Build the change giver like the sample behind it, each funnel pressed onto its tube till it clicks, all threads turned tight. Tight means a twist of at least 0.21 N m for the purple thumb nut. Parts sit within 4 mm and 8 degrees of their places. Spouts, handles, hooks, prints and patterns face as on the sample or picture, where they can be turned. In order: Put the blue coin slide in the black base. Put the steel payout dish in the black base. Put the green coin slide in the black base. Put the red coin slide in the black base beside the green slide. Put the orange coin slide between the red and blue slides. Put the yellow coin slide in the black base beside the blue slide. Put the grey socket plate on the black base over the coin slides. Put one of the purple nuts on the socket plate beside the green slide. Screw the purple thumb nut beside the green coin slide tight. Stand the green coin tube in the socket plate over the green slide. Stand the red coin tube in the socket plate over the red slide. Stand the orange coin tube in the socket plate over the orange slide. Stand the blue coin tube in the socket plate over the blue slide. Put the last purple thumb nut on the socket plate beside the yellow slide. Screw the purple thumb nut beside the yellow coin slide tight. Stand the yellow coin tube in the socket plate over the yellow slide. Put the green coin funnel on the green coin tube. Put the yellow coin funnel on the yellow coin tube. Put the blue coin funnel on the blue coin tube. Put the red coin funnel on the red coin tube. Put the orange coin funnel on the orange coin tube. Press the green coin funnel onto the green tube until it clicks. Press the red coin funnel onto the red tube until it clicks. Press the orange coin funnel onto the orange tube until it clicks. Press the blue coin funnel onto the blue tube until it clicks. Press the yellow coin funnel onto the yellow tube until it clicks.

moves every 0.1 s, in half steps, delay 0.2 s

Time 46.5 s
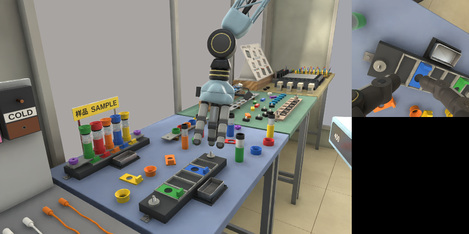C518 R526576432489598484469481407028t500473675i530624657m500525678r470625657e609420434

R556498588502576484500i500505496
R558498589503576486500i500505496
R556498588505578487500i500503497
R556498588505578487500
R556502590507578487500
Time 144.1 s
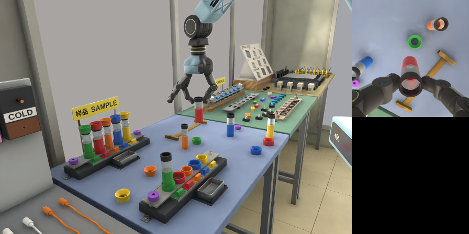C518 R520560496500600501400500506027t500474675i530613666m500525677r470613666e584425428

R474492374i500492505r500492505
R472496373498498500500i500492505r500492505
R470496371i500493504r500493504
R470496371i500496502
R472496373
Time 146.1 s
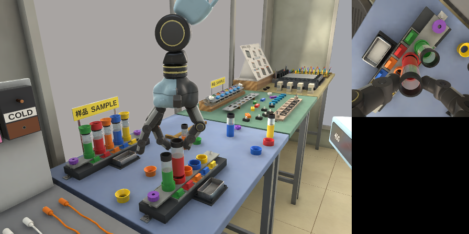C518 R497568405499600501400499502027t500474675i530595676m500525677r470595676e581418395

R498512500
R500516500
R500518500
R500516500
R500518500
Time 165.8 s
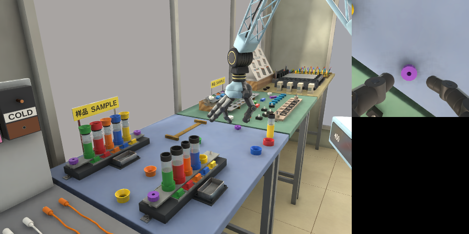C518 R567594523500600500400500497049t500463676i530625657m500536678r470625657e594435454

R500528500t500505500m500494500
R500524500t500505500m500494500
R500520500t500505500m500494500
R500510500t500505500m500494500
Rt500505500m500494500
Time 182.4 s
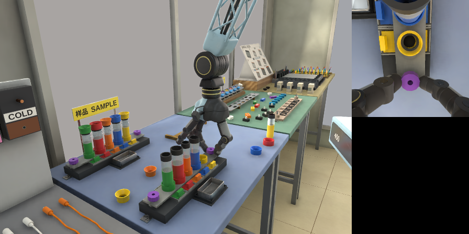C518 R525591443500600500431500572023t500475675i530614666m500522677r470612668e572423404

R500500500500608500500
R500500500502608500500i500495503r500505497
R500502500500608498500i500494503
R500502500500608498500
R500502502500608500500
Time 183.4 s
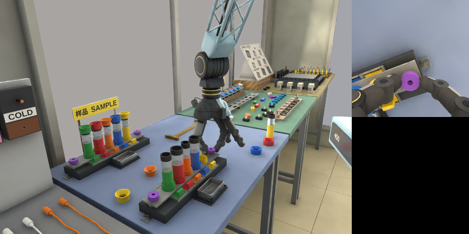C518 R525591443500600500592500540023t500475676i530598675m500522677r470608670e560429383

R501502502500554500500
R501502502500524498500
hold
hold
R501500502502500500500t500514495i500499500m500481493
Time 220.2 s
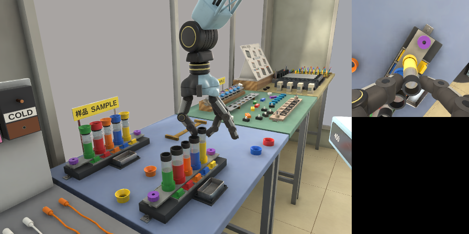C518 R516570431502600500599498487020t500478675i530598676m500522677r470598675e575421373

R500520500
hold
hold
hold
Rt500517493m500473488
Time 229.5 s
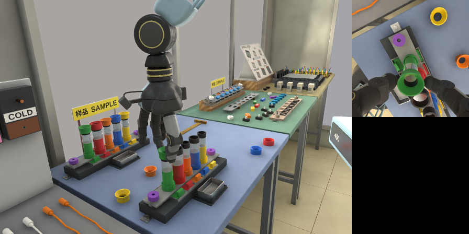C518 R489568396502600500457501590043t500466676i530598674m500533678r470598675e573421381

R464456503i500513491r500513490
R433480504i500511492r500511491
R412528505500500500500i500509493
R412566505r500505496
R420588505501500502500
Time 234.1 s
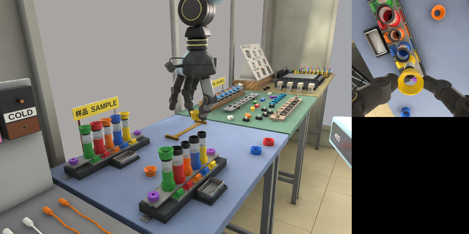C518 R514555430499600500450499587032t500471675i530597675m500526678r470598675e596412391

hold
hold
hold
R500506500
R500514500
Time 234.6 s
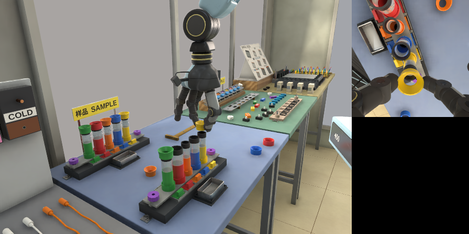C518 R516563432500600501450499587032t500471675i530595676m500526678r470595676e592414393

R500518498
R500516500
R502514500
R500514500
R500510500
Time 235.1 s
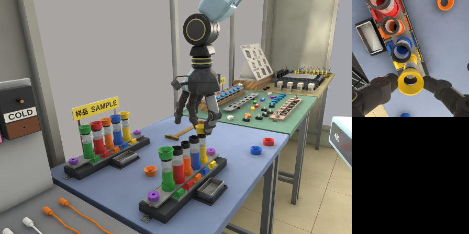C518 R516566431500600501450499587032t500471675i530595676m500526678r470595676e589414393

hold
hold
hold
R500500500t500508498m500487496
R500498500t500503499m500495499
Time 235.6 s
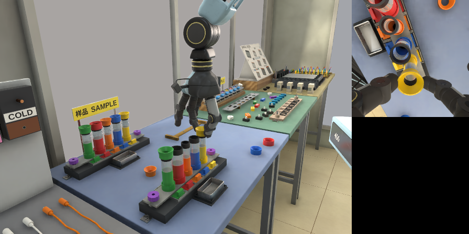C518 R516568432499600501450499587032t500471675i530595676m500526678r470595676e588415393

Rt500499500m500501500
hold
Rt500499500
Rt500499500m500500499
Rt500497500m500502500
R502498500t500492500i500510495m500508500r500510495
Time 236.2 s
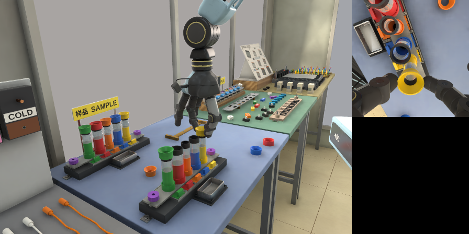C518 R516568432500600501450499587036t500469675i530595676m500528678r470595676e588415393

R511484507t500489500i500519489m500511500r500517491
R525474515t500490500i500520488m500511500r500517490
R556486532i500519487r500516489
R581512547i500513490m500503500r500514489
R595536557500500498500r500511491
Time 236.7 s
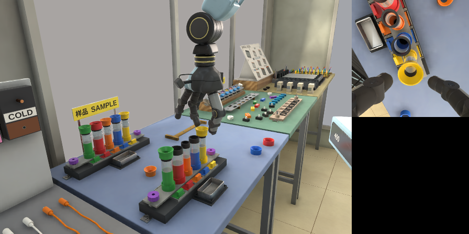C518 R520565433499600501450499587056t500459676i530612666m500539678r470611668e592414393

R597546557i500505496r500507494
R598552555i500503498r500504497
R595552557
R596552555500498498500
R592552554
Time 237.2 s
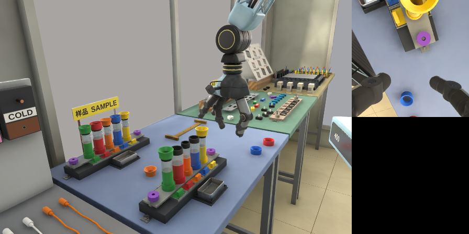C518 R544575447500600501450499586060t500457676i530624657m500541678r470624657e596413398

R585552548
R574552543
R554550532
R536546521
R518528511
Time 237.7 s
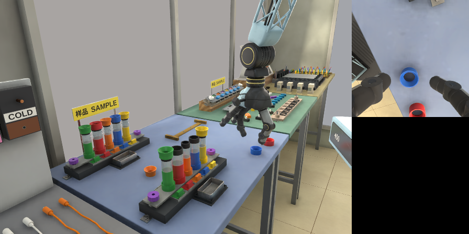C518 R566588459500600500449500586060t500457676i530624657m500541678r470625657e593416410

hold
hold
hold
R500510500t500501500m500499500
R502520500t500505500m500495500
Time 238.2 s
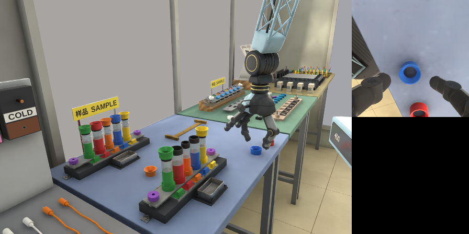C518 R569593461501600501449500586060t500457676i530624657m500541678r470625657e591418417

R502528500498500500500
R500528500m500495500
R500526500t500504500m500495500
R500520500t500505500m500495500
R500510500m500495500
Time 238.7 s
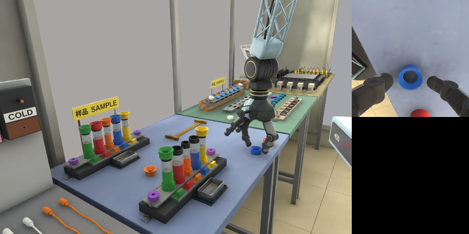C518 R569599461501600500449501586051t500461676i530624657m500536678r470625657e587421422

Rt500505500m500495500
Rt500504500m500495500
R500500500t500504500m500495500
Rt500504500m500495500
R500496500t500502500m500497499
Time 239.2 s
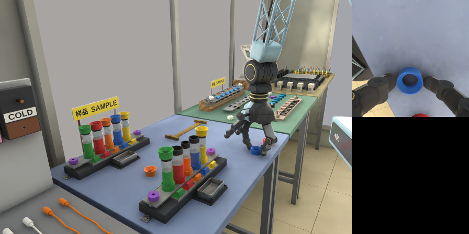C518 R569600461501600500449501586038t500467676i530624657m500529678r470625657e586422424

R497474497t500506498i500495504m500491497r500495504
R491450494t500510497i500493506m500484495r500493506
R472424479t500511497i500493506m500483495r500493506e549462428
R451412467500498500500t500511497i500492506m500482495r500492506
R433412454500496500500i500492506r500492506
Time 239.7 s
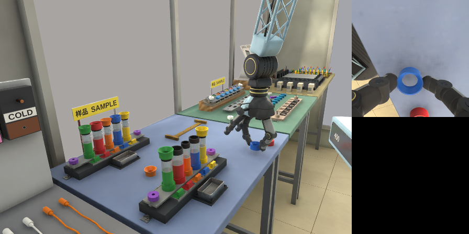C518 R568594460501600500449500586034t500469675i530620661m500527678r470620661e589420419

R420422447i500492506r500492506
R413430443t500512497i500492505r500492505
R410436440498496500500i500492505r500492505
R410438438i500492505r500492505
R410438440498496500500t500511497i500492505r500492505
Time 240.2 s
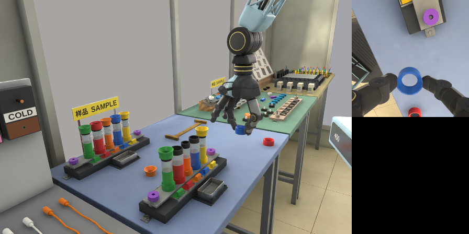C518 R549573448501600500448500585034t500469675i530608670m500527678r470608669e600412401

R410438440m500483494r500492504
R410438440500496502500i500497502r500495502
R410446440500496502500
R414458441r500497501
R422492448498498500500i500501499r500497501
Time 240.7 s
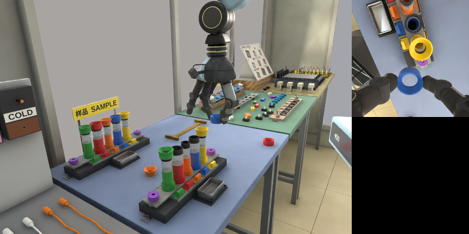C518 R526557433501600501445500583034t500469675i530600675m500527678r470598675e603411393

R436524457
R461548476498498501500
R482552489500498502500i500499500
R498536500i500497501
hold
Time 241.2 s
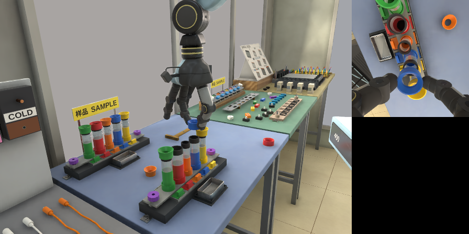C518 R510560423501600500443501582034t500469675i530601674m500527678r470595676e592413392

Ri500496501
hold
hold
R500506500
R500514502
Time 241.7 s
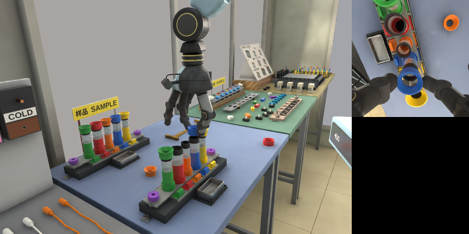C518 R510563423501600500443500582034t500469675i530595676m500527678r470595676e589415393

R500518502
R500518500
R500516498
R500516500
hold
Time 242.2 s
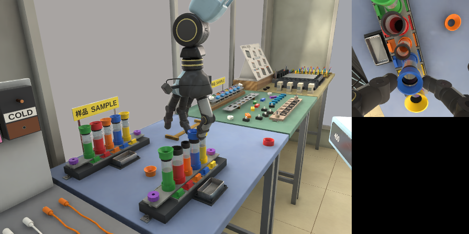C518 R509566423501600500443500582034t500469675i530595676m500527678r470595676e587415393

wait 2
Rt500508498m500487496
R500500500t500503499m500496499
Rt500499500m500501500
hold
Rt500499500
Rt500499500m500501500
Rt500497500i500502499m500503500r500502499
R502496500t500492500i500511495m500508500r500511494
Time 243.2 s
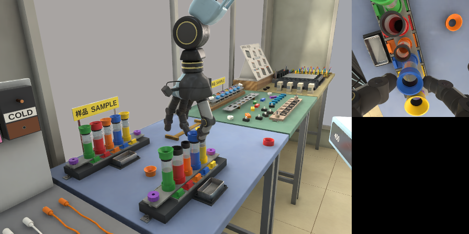C518 R509568423501600500443500582037t500468675i530595676m500529678r470595676e586416393

R505472503t500489500i500516491m500511500r500520489
R516450512i500521488m500510500r500520488
R547450536i500518487r500515490
R582470562500502500500i500513491r500512491
R602502577i500506494
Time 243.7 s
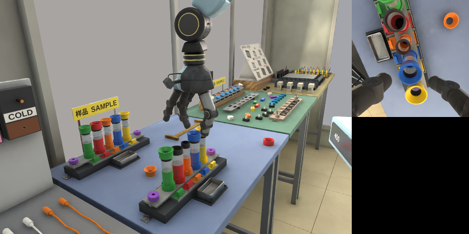C518 R512561424500600500443500582058t500458675i530614666m500539678r470614665e590414393

R606528580500502500500i500503497r500506495
R606544580500504498500i500505496
R604546580
R606544580i500508493
R606544580500502498500i500505496
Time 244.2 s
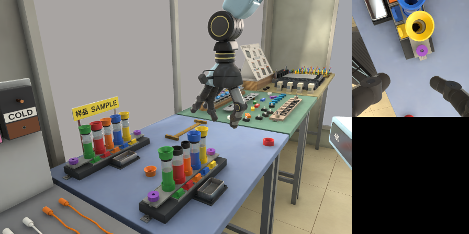C518 R538565443500600500445500583061t500456675i530619662m500541678r470624657e602411396

R604544580
R604546578500504498500
R604546578
R602546577502502500500
R595548573502502500500
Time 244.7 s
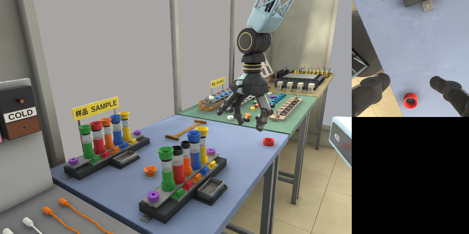C518 R565577463500600499447501585061t500456675i530625657m500541678r470624657e602413405

R583552564502502499500
R559556546502502499500
R536552530
R517534515
hold
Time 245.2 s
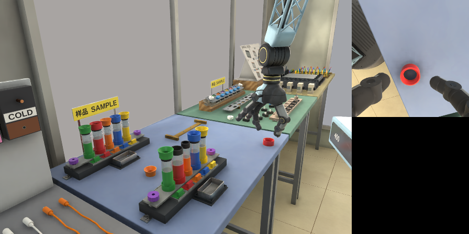C518 R586590478500600499448500585061t500456675i530625657m500541678r470624657e599418423

hold
hold
R502510499t500501500m500499500
R502518499t500505500m500495500
R502528499500500498500
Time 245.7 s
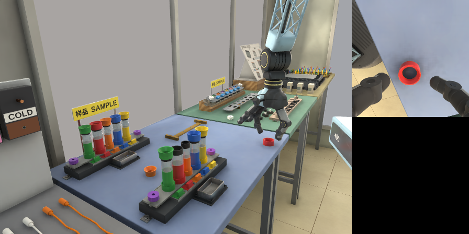C518 R587593479500600500448500585061t500456675i530625657m500541678r470624657e598420428

R500528500m500495500
R500526500t500504500m500495500
R500520502t500504500m500495500
Rt500504500m500495500
Rt500504500m500495500
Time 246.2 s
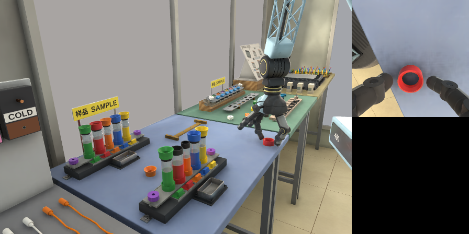C518 R588600479501600500448500585050t500461676i530625657m500535678r470624657e595423434

Rt500504500m500495500
Rt500504500m500496500
Rt500504500m500496500
R500496498t500501500m500495500
R499472498t500503499i500498502m500494498r500499501
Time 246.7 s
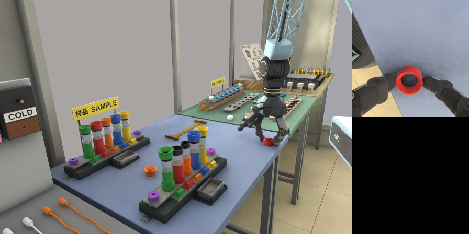C518 R587600479501600500448500585039t500466676i530625657m500529678r470624657e594424435

R492446492t500507498i500494505m500488496r500493506
R473420477t500512497i500493506m500483494e539458419
R453412457500502500500i500493506m500484495r500492506
R434420442t500512497i500492506m500484495r500492506
R420436431i500492506r500492506
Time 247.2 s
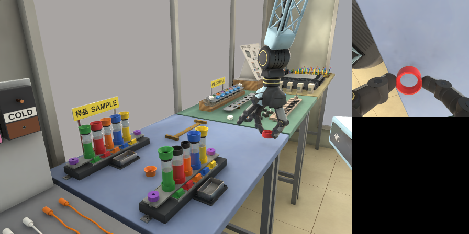C518 R585591477501600500448500585035t500467675i530620661m500526677r470620661e598418425

R412450424i500492506r500492505
R408454421498502500500i500492505r500492505
R405458419i500492505r500492505
R403458418i500495503r500492505
R404458420i500494503r500492505
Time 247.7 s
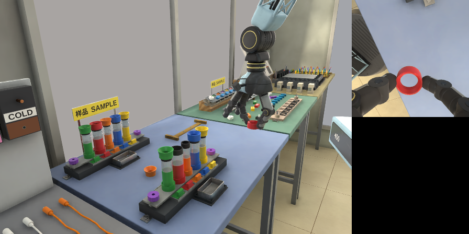C518 R562573458501600501449500586035t500468675i530608670m500526677r470607670e605412404

R405458419r500493504
R403458418498502501500
R405458419i500495502
R404458420
R404458420i500495502
